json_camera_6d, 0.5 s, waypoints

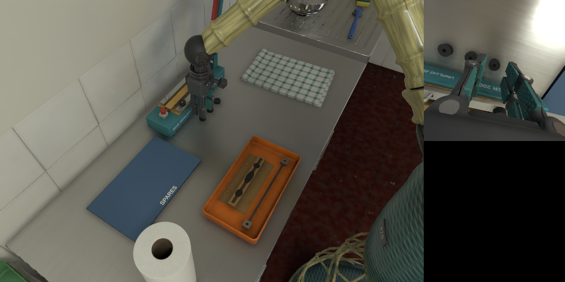R -33 -115 1076, 1 63 78, -52 67 -53, 36. Base. Camera 832, -1 -62 -78
{"arm": {"position": [-0.033, -0.115, 1.076], "rotation": [0.857, 0.395, -0.331, -0.515, 0.673, -0.531], "gripper": 0.036}, "base": [0.000, 0.000, 0.000]}

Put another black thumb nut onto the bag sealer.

{"arm": {"position": [-0.032, -0.092, 1.103], "rotation": [0.856, 0.395, -0.333, -0.517, 0.670, -0.534], "gripper": 0.036}, "base": [0.000, 0.000, 0.000]}
